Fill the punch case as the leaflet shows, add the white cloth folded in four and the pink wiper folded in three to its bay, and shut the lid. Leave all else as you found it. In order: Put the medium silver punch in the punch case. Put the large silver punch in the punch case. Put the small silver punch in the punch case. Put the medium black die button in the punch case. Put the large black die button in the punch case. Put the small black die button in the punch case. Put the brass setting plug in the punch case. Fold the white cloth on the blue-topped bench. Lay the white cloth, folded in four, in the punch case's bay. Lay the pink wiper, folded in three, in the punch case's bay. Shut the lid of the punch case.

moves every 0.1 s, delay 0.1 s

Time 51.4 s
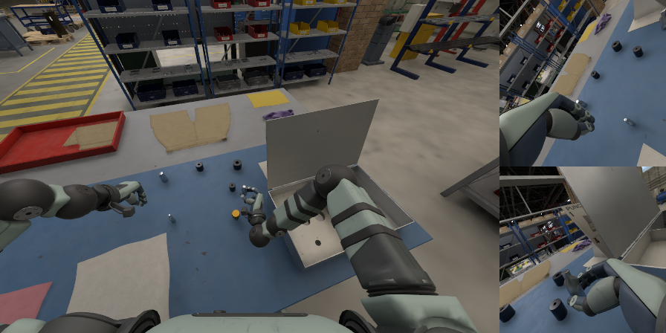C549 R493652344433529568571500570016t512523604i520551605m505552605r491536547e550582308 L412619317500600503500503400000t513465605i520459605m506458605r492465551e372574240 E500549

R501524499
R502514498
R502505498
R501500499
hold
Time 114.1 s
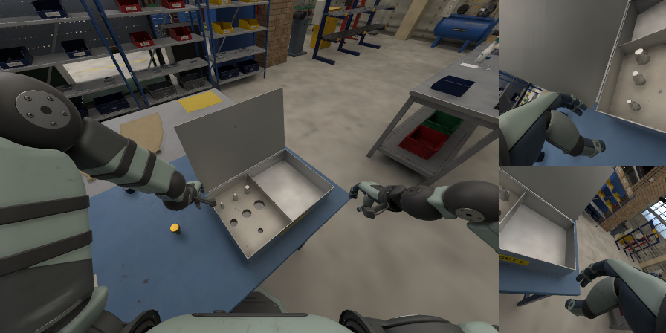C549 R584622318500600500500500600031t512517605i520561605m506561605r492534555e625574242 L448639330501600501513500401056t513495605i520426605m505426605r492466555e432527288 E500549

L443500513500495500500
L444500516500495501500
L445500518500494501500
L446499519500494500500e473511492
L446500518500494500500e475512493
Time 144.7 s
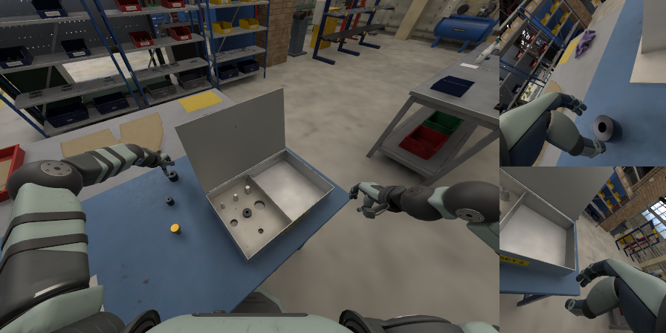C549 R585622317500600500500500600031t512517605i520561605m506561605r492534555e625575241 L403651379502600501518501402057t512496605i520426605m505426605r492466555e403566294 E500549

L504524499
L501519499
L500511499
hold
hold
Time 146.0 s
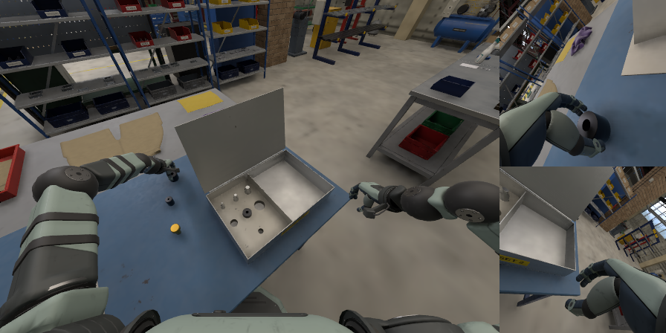C549 R585622317500600500500500600031t512517605i520561605m506561605r492534555e625575241 L404660379501600502519501402052t513494605i520429605m505429605r492466555e405572296 E500549

Lt500496500i500505500m500505500
Lt500496500i500505500m500505500
Lt500501500i500505500m500505500
Li500505500m500501500
Lt500494500i500502500m500502500
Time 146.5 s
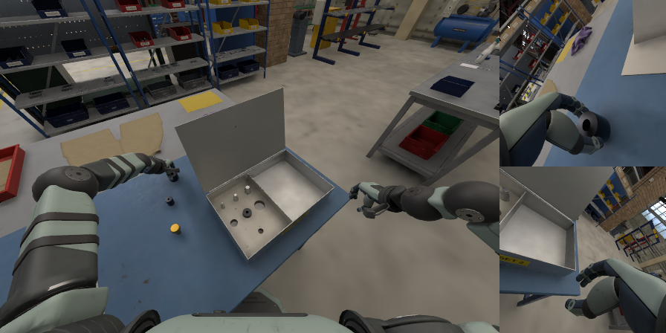C549 R585622317500600500500500600031t512517605i520561605m506561605r492534555e625575241 L404660380501600502519501402042t513491605i520436605m505435605r492466555e405572296 E500549

Lt501481497i499506499m500507498r500500498
Lt502470493i499510497m500512496
Lt503470492i499512497m500513495r500500497
Lt502470492i499515497m500516495
L500499499t501479496i499511498m500512497r500500498
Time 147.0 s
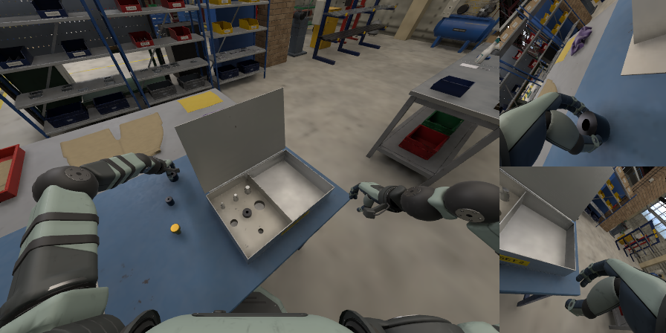C549 R585622317500600500500500600031t512517605i520561605m506561605r492534555e625575242 L404661379501600502519501402038t513487604i520437605m505436605r492466553e405572296 E500549

Lr500500498
Lr500500498
Lm499512497r500500498
L500492499
L499478499t502479496r500499498
L499463500t502477495
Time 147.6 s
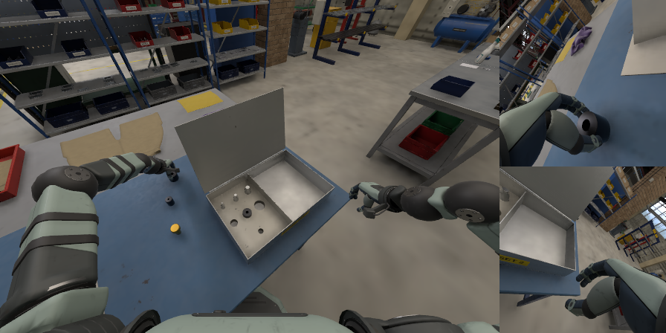C549 R585622317500600500500500600031t512517605i520561605m506561605r492534555e625575241 L404660379501600501518501402038t512488605i520437605m505436605r492466549e405572296 E500549

L500454499500499501500t503474494i498512498m500513496
L501452494t503471492i498514497m500515495r500499499
L501454488500500500500t503470492e489473485
L502461477500502500500i499515497r500499499
L504470464500504500500
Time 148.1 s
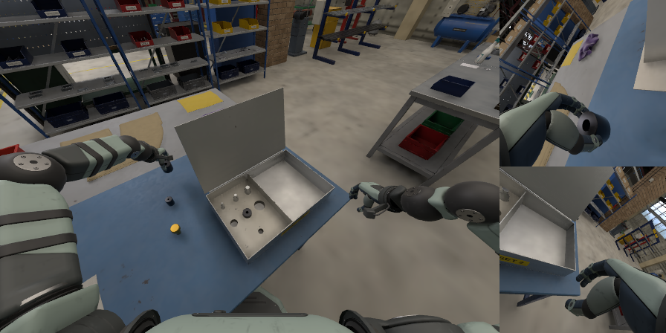C549 R585622317500600500500500600031t512517605i520561605m506561605r492534555e625575241 L404639377500600502519501402038t513488605i520437605m505436605r492465548e400557290 E500549

L505478453500504500500
L506483448500504500500
L507485447500505500500
L508486447499505500500
L508486447499505500500e475508457
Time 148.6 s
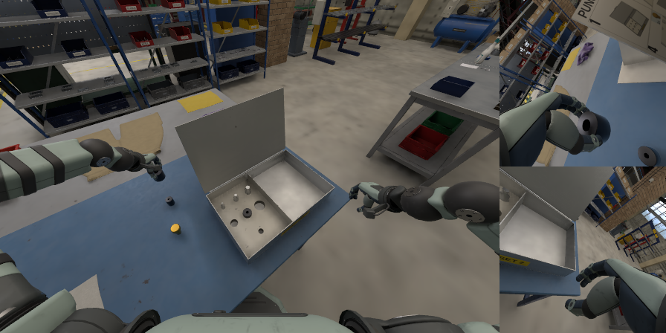C549 R585622317500600500500500600031t512517605i520561605m506561605r492534555e625575241 L407628354500600503511503401038t513488605i521438606m505436605r492464547e387548270 E500549

L507487447499505500500e475515454
L507487448499505500500e477526456
L508487450499504500500e478545461
L507489457500504500500e484552470
L504491468499503500500e491541483
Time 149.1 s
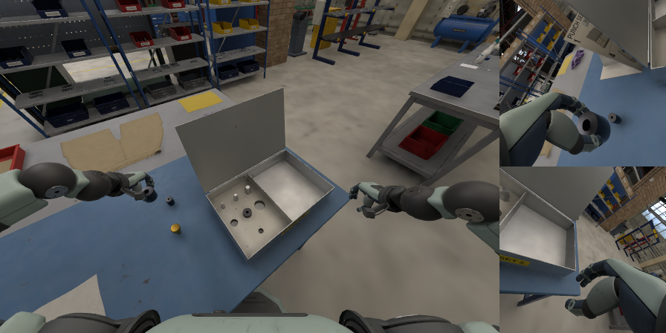C549 R585622318500600500500500600031t512517605i520561605m506561605r492534555e625575242 L411621326499600503502503400038t513488605i521438606m506436605r492464547e373561246 E500549

L502494480
L500497491499500500500
L501497498
hold
hold
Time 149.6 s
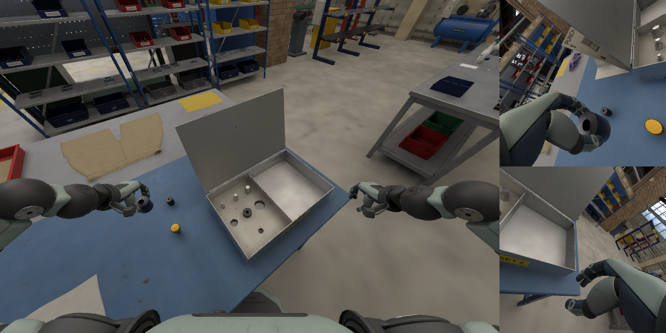C549 R585623318500600500500500600031t512517605i520561605m506561605r492534555e625575242 L412619318499600503499503400038t513488605i521438606m506436605r492464547e371574241 E500549

hold
hold
L501498498
hold
hold
hold
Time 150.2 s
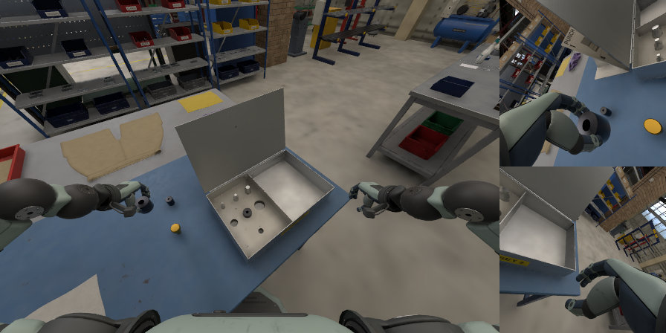C549 R585622318500600500500500600031t512517605i520561605m506561605r492534555e625575242 L412619317499600503499503400038t513488605i521438606m506436605r492464547e371573241 E500549

B497498500
B487491500
B474482499
B462474498
L506494492 B456470498
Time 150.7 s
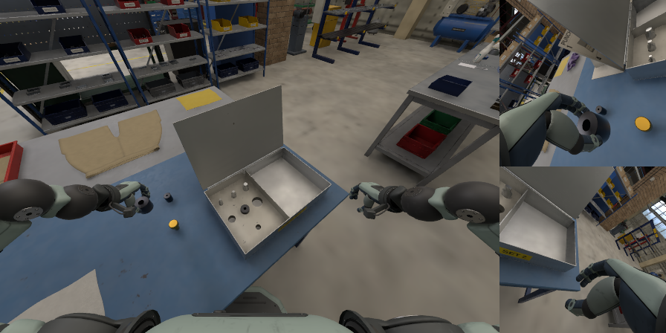C549 R586622316500600500500500600031t512517605i520561605m506561605r492534555e626575241 L413620316500600502499502400038t513488605i521438606m506436605r492464547e372574240 E500549

B456470498
B462474499
B473481499
B487491500
hold
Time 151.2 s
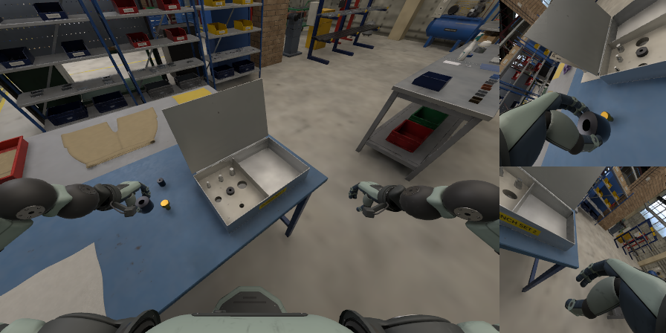C549 R584623319499600501500499600031t512517605i520561605m506561605r492534555e623574245 L411619318499600503499503400038t513488605i521438606m506436605r492464547e369573244 E500549

hold
hold
hold
hold
hold
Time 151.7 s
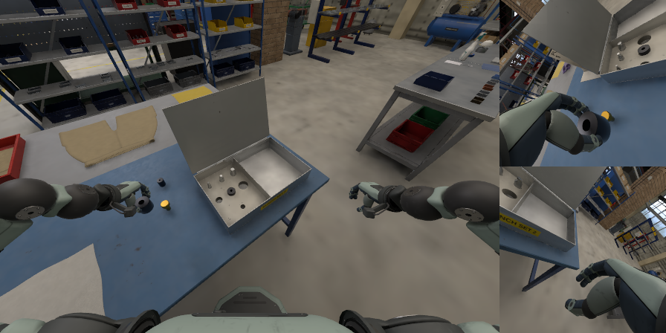C549 R585622317500600500500500600031t512517605i520561605m506561605r492534555e626575241 L412620317499600503499503400038t513488605i521438606m506436605r492464547e372573240 E500549

hold
hold
hold
L511499506500498500500
L525501514501496501500e510453531
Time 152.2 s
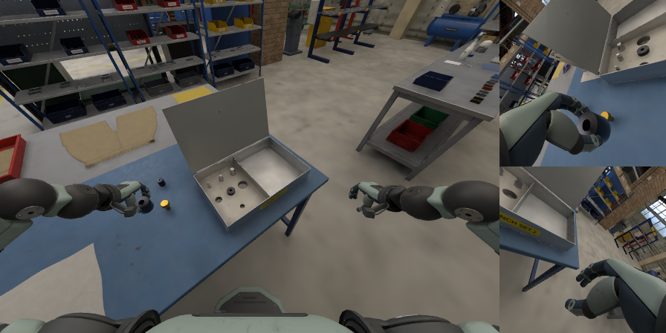C549 R585623318500600500500500600031t512517605i520561605m506561605r492534555e625574242 L412620318499600503500503400038t513488605i521438606m506436605r492464547e371573241 E500549

L537502521501495501500
L546504526500495500500
L548505529500494500500
L549506529501494500500
L549505528501494500500
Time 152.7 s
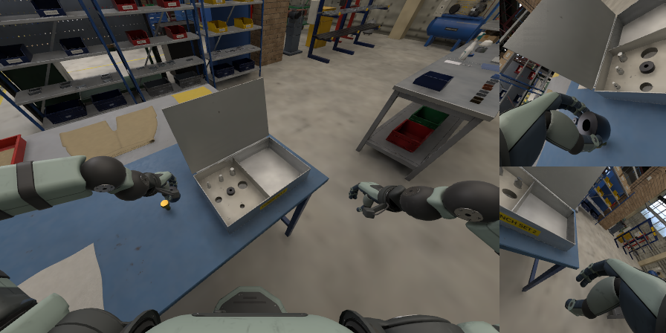C549 R585623318500600500500500600031t512517605i520561605m506561605r492534555e625574242 L433623330499600501510501400038t513488605i521438606m506436605r492464547e385546267 E500549

L548504526501494500500t504470492i497515496e557489549
L548504526501494499500
L548505527501494499500
L547505527500494500500
L547506527500495500500
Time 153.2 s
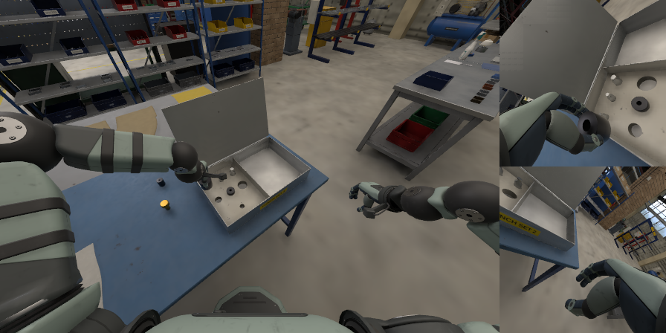C549 R585622317500600500500500600031t512517605i520561605m506561605r492534555e625575241 L459627345500600501521501402038t514488605i519438606m505437605r492464547e416540292 E500549

L547505526501495500500
L546506525501494499500t501470492i499515496
L543509524500494499500
L538513522500494500500
L526519515
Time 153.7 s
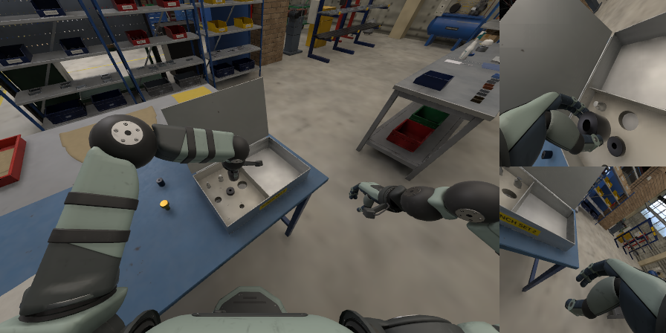C549 R584622317500600500500500600031t512517605i520561605m506561605r492534555e624575241 L484633359500600500531500405038t514488605i520438605m505437605r492464547e445547302 E500549

L513524508
L503524503
L499519500
L498510498
hold
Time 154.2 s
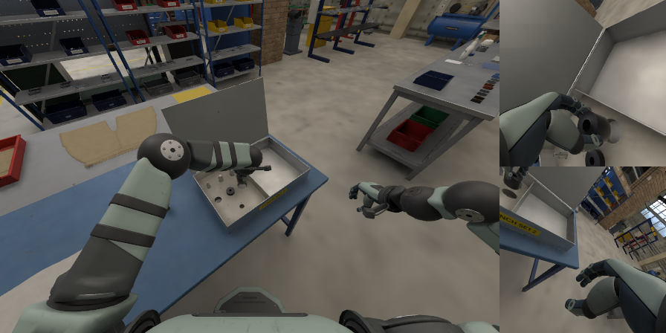C549 R584622317500600500500500600031t512517605i520561605m506561605r492534555e625574241 L490645363500600500533500406038t514488605i520438605m505437605r492464547e457558305 E500549

L500498499
hold
hold
hold
hold
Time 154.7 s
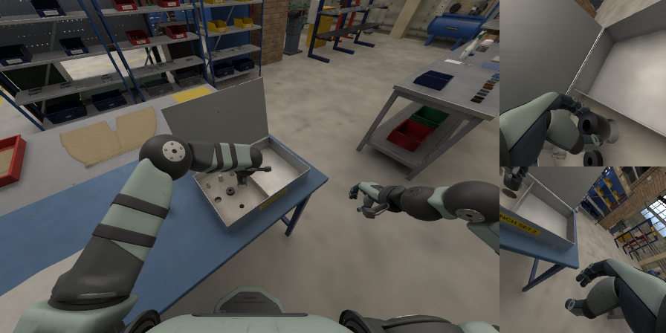C549 R584622317500600500500500600031t512517605i520561605m506561605r492534555e624575241 L490645363500600500533501406038t514488605i520438605m505437605r492464547e457559305 E500549

Lt501470491
hold
L498497499
hold
hold
L499497498
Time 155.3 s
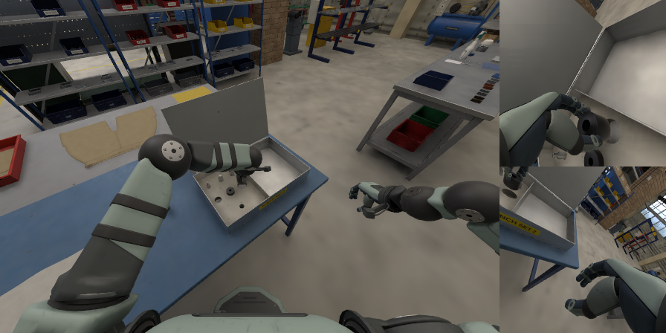C549 R584622317500600500500500600031t512517605i520561605m506561605r492534555e624575241 L490645363500600500533501406038t513488604i520438605m505437605r492464547e456559305 E500549

hold
L499498499501500500500
L500502499504500502500e506509502
L502507499507500505500
L502509498508500506500
L502509497509500506500
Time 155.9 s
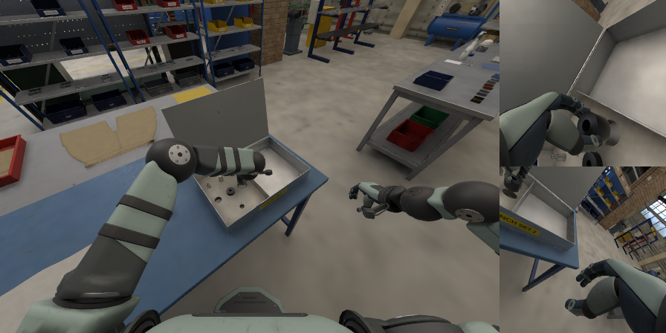C549 R584623317500600500500500600031t512517605i520561605m506561605r492534555e625575241 L491648364495600507533508406038t512488604i520438605m505437605r492464547e459561305 E500549

L501509495508500506500
L501507495507500505500
L500505497505500504500
L500503498503500502500
L499502498
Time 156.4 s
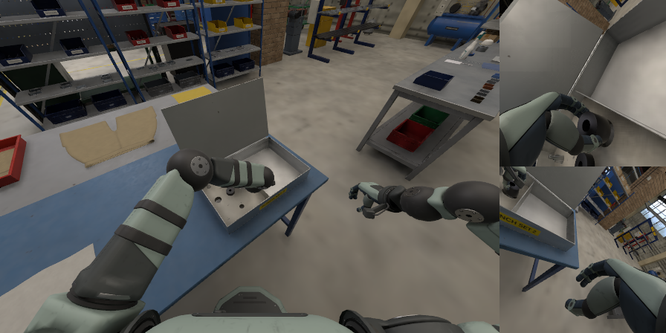C549 R584623317500600500500500600031t512517605i520561605m506561605r492534555e624575241 L491653363487597519532522408038t512488604i520438605m505437605r492464547e466567304 E500549

L499501498
hold
hold
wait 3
L500499499501500501500
hold
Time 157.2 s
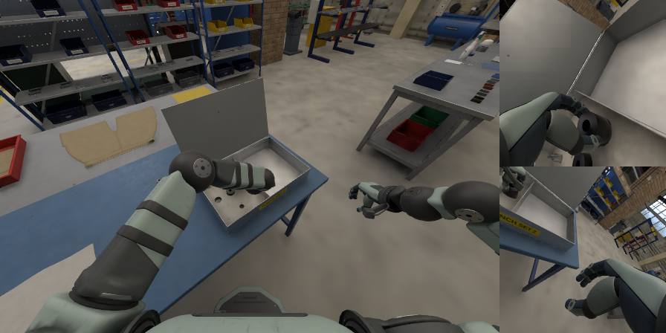C549 R584623317500600500500500600031t512517605i520561605m506561605r492534555e624575241 L491654363486597519532523408038t512488604i520438605m505437605r492464547e467568304 E500549

L501500497
L500500497
L501500496499500500500
L500499497499500499500
L500499498498500498500
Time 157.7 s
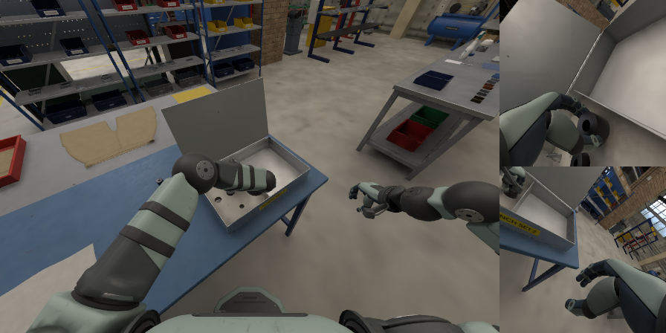C549 R584623317500600500500500600031t512517605i520561605m506561605r492534555e624575241 L492655362485597519531523408038t512488604i520438605m505437605r492464547e468569304 E500549

L499499499496500497500
L498500500495500497500
L498500500495500496500
L498500500495500496500
L498501501495500496500
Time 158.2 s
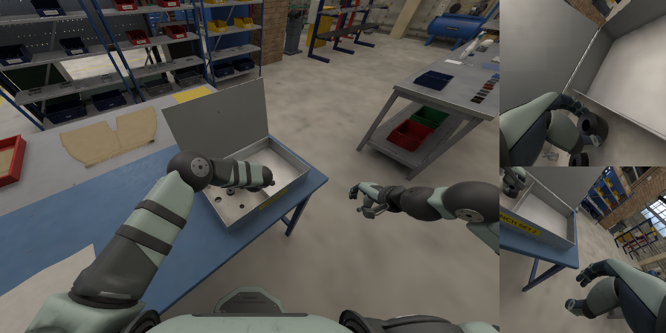C549 R584623317500600500500500600031t512517605i520561605m506561605r492534555e624575241 L492655363490599513533516407038t512487604i520438605m505436605r492464547e465568304 E500549

L497501501495500496500t503471492
L497501501494500495500
hold
hold
hold
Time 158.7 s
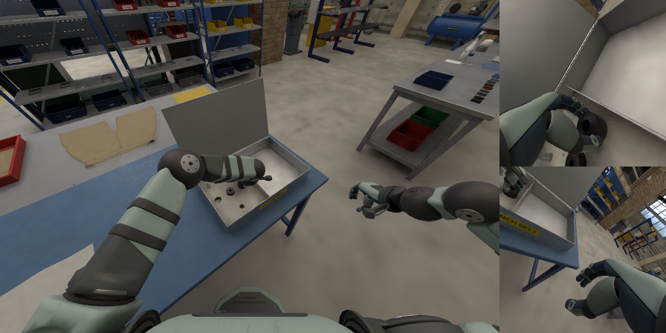C549 R584623317500600500500500600031t512517605i520561605m506561605r492534555e625575241 L491657364497600504533505406038t512488604i520438605m505436605r492464547e461568305 E500549

L499498499
L498500499499500499500
L498502499
L498503499499500498500
L499503499499500498500
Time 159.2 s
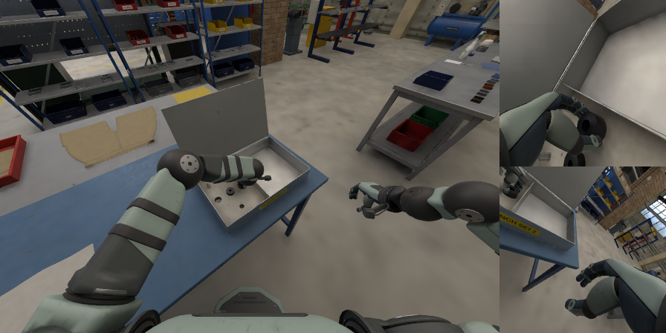C549 R584623317500600500500500600031t512517605i520561605m506561605r492534555e624575241 L491658364498600503533503406038t512488604i520438605m505436605r492464547e460569306 E500549

L498503499498500499500
L498503499498500499500t504471492
hold
hold
L499500499t502477495i499511497m500511496
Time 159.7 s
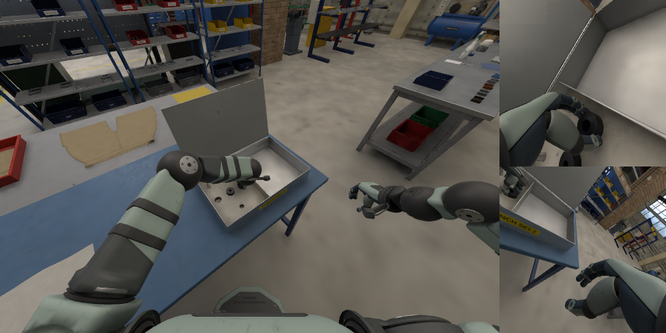C549 R584623317500600500500500600031t512517605i520561605m506561605r492534555e624575241 L491660364500600500533500406038t513488604i520438605m505437605r492464547e459570306 E500549

Lt500492499i500504499m500504499
Lt499500500i500499500m500499500
Lt500501500
Li500499500m500499500
Lt500500499i500499500m500499500
Lt500502500i500497500m500497500
Lt500505500i500494500m500493500r500501502
Lt500506500i500492500m500492500r500501504
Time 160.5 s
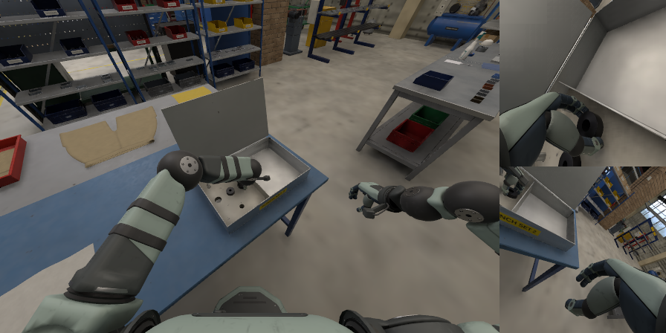C549 R584623317500600500500500600031t512517605i520561605m506561605r492534555e624575242 L491660364500600500533500406045t513492604i520435605m505433605r492464547e460570306 E500549

L499499499t500503500m500495500r500501504
Lr500501505
Lt500499500r500501504
Lr500501504
hold
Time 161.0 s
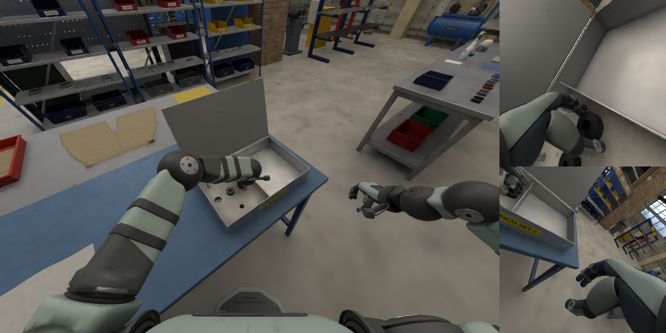C549 R584623317500600500500500600031t512517605i520561605m506561605r492534555e624575242 L491660364500600500533500406055t513495604i520427605m505427605r492466554e460570306 E500549

hold
L499485499t500498500i500501500m500501500
L499470499
L498458500501500499500
L493455498m500501500
L478464495
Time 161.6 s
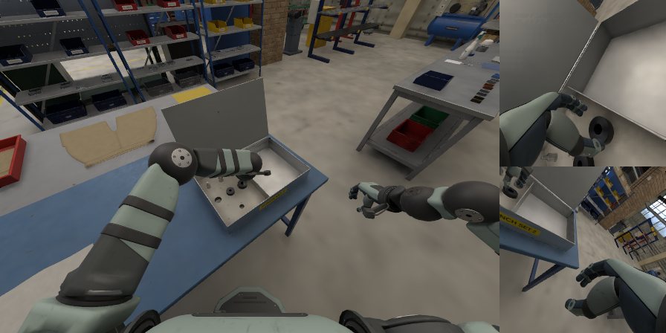C549 R584623317500600500500500600031t512517605i520561605m506561605r492534555e624575241 L491650364500600501533501406053t513493604i520428605m505428605r492467555e457563306 E500549

L461477493500501500500
L449489491
L445497489e450490495
L444500488e450495493
L444500488500499500500
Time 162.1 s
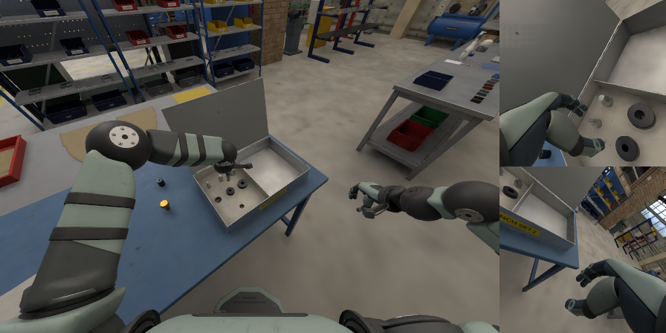C549 R584623317500600500500500600031t512517605i520561605m506561605r492534555e625575242 L471638361501600502532501405052t513493604i520428605m505428605r492467555e437550303 E500549

L445500488
L445500489500499500500
L444500492
L443500496
L443500502e462506479
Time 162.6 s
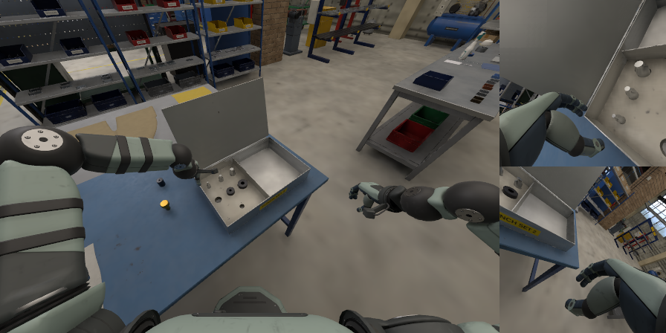C549 R585623317500600500500500600031t512517605i520561605m506561605r492534555e625575242 L442639356501600502533502406052t513493604i520428605m505428605r492467555e412548295 E500549

L445500508499500500500e468509481
L446500514e475510485
L447500518500501500500
L448500520
L450503520
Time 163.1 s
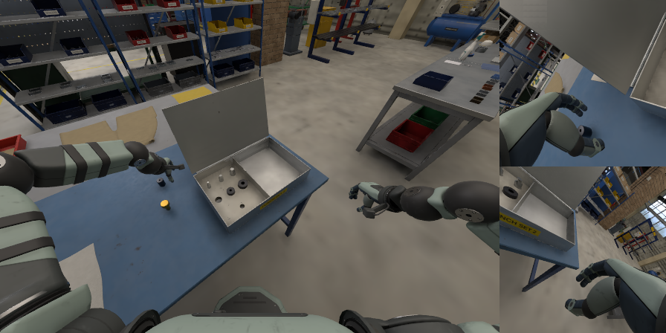C549 R585623318500600500500500600031t512517605i520561605m506561605r492534555e625575242 L413639362502600501533501406052t513493604i520428605m505428605r492467555e397552285 E500549

L456512516
L464523511
L476525505
L488520501
L495511499
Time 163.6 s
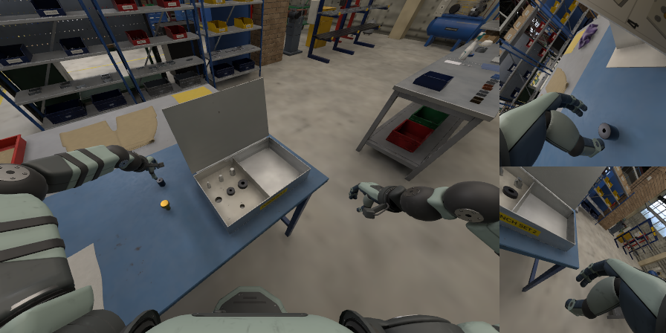C549 R585623317500600500500500600031t512517605i520561605m506561605r492534555e625575241 L392647370502600501532501405052t513493604i520428605m505428605r492467555e395561287 E500549

hold
hold
hold
hold
hold
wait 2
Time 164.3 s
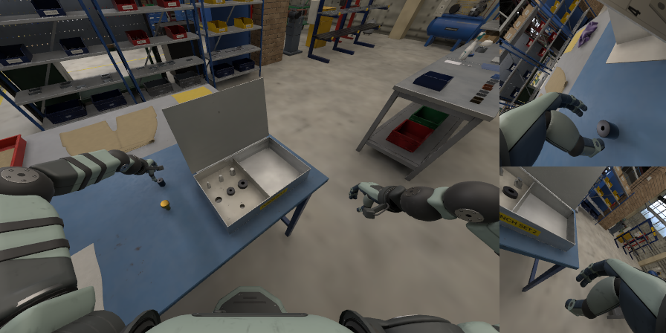C549 R585623317500600500500500600031t512517605i520561605m506561605r492534555e625575242 L391650370502600502533501405052t513493604i520428605m505428605r492467555e395563287 E500549

hold
L501499499
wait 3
L502512499t500496500i500504500m500504500
L504523499t500494500i500505500m500505500
L503525499t500498500i500501500m500501500
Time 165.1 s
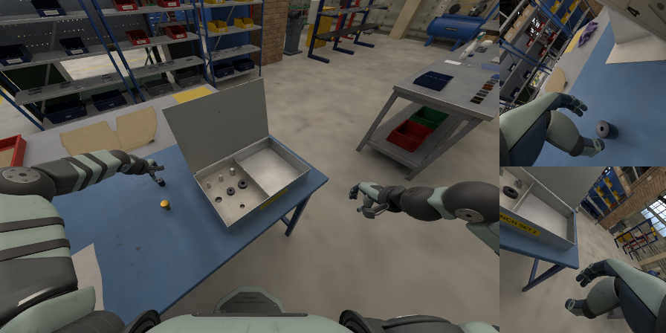C549 R585623318500600500500500600031t512517605i520561605m506561605r492534555e625575242 L391652370502600502533501405051t513493604i520429605m505429605r492467555e396564288 E500549

L501520499t500492500i500504500m500503499r500500499
L500512499t500499500i500502500m500502500r500499500
Lt500493500i500504500m500504500
L500499498t500501500i500501500m500501500r500500501
hold
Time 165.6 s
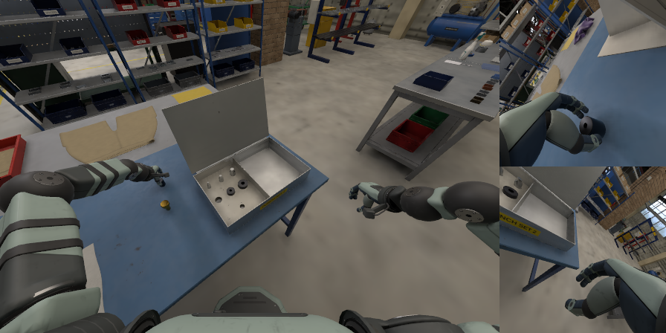C549 R585623317500600500500500600031t512517605i520561605m506561605r492534555e625575241 L392661370502600502533501406039t513486604i520434605m505434605r492466555e397570290 E500549

Li500499500m500499500
Lt500502500
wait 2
L500499499t500496500i500504500m500503500
Lt500495500i500505500m500505500
Lt500495500i500505500
Lt500496500i500505500m500505500
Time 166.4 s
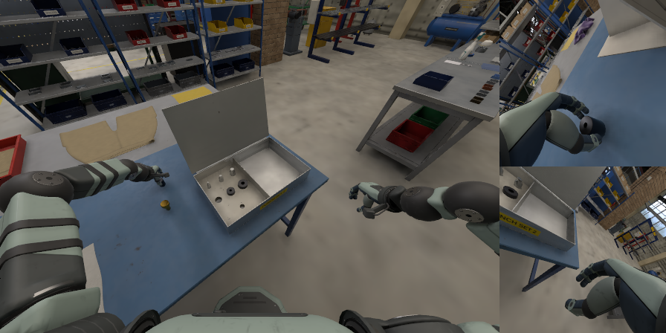C549 R585623317500600500500500600031t512517605i520561605m506561605r492534555e625575242 L392661370502600502533501406036t513485604i520437605m505436605r492466556e397569290 E500549

Lt500496500i500505500m500505500
Lt500496500i500505500m500505500
Lt500496500i500505500m500505500
Lt500501500i500505500m500499500
Li500505500m500499500
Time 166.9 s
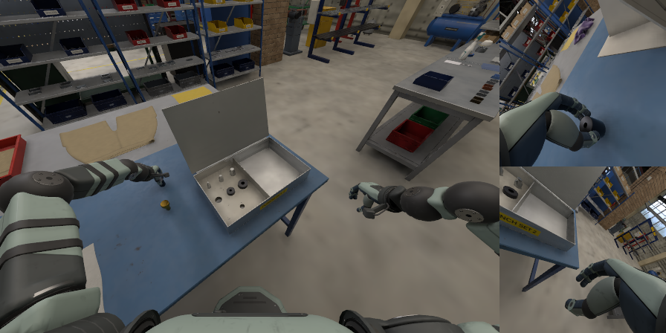C549 R585623317500600500500500600031t512517605i520561605m506561605r492534555e625575242 L392661370502600502533501406025t513481605i520444605m505442606r492466556e397569290 E500549

Lt500494499i499502499m500504499r500500499
Lt501487497i499503498m500507498r500500497
Lt501490498i499501499m500505499
Lt501490498i499503499
Lt500489498i499504499m500505498r500500498
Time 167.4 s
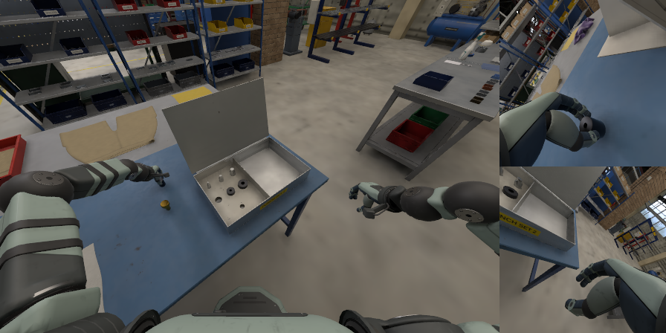C549 R585623317500600500500500600031t512517605i520561605m506561605r492534555e625575242 L392661370502600502533501405023t513480604i520445605m505443605r492466554e397569290 E500549

Li500505499r500500498
Lr500500498
Lr500500498
Lm499506498r500500498
L500497499
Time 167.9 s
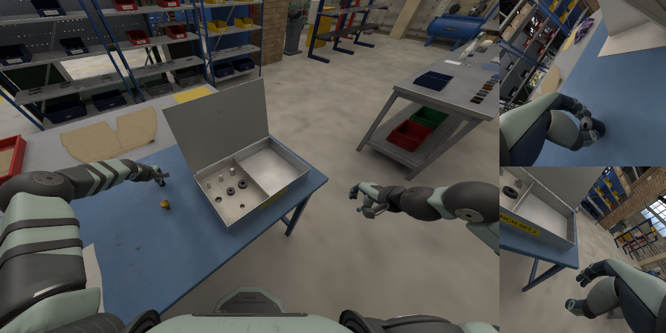C549 R585623317500600500500500600031t512517605i520561605m506561605r492534555e625575241 L392661370502600502533501406023t513480604i520446605m506443605r492466551e397569290 E500549

L500485499500500501500r500499498
L500471499
L500460499t501487497m500507498r500499498e495479492
L502455498t501486496i499506498e494479490
L508455496t501484496i498507498m500508497r500499499e497476490
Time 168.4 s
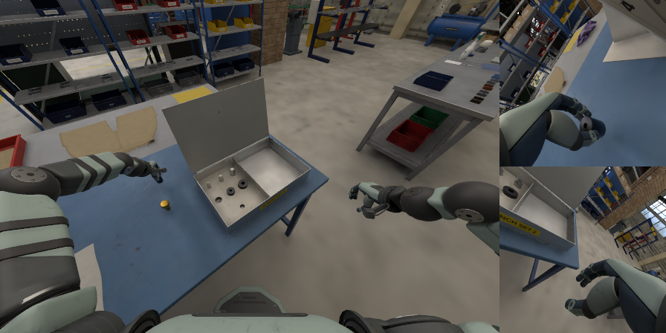C549 R585623317500600500500500600031t512517605i520561605m506561605r492534555e625575241 L392651370501600502533501405023t513479605i520446605m505443605r492465548e396563288 E500549

L517460493500501500500
L531472488500503500500t501485496
L544484484500505500500i499507498
L551493481499506500500
L553496481499507500500
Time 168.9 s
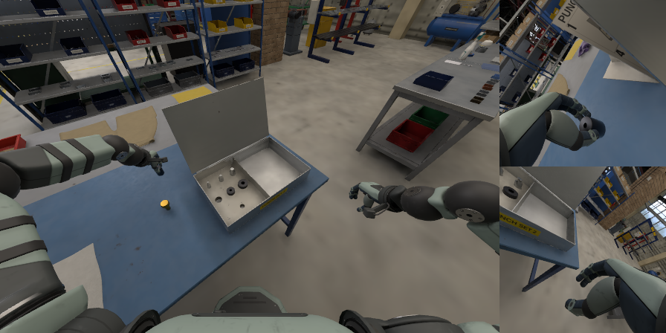C549 R585622317500600500500500600031t512517605i520561605m506561605r492534555e625575242 L405634366500600502529502404022t513479604i520446605m505443605r492464547e395551283 E500549

L553497482500507500500
L553498481500506500500
L553498481500506500500e517494511
L553498481500506500500
L552498480500506500500
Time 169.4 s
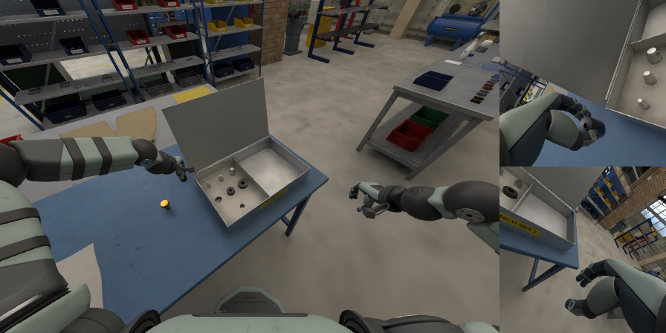C549 R585622317500600500500500600031t512517605i520561605m506561605r492534555e625575242 L433633355500600502517502401022t513479604i520446605m505443605r492464547e402545286 E500549

L552498481500506500500
L550501482500506499500
L545506483500506499500
L532516487500504500500
L518523492500502500500
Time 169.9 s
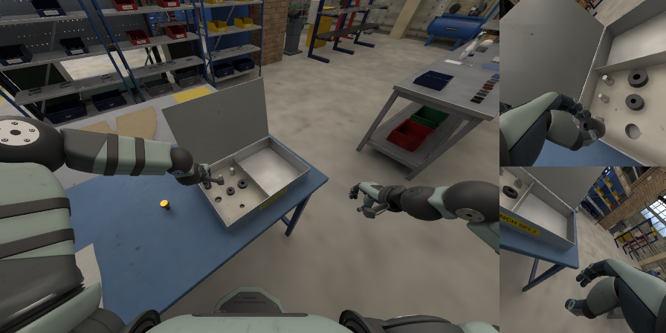C549 R585622318500600500500500600031t512517605i520561605m506561605r492534555e625575242 L459634346500600501506501400022t513479604i520446605m505443605r492464547e416542294 E500549

L506525495
L500521498e503517509
L498512499e501513506
hold
Lt500485496
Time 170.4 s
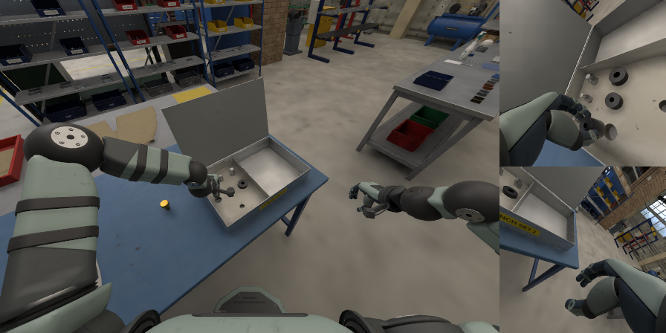C549 R585623317500600500500500600031t512517605i520561605m506561605r492534555e625575241 L464645344500600501504501400022t513479604i520446605m505443605r492464547e422549299 E500549

hold
hold
hold
hold
hold
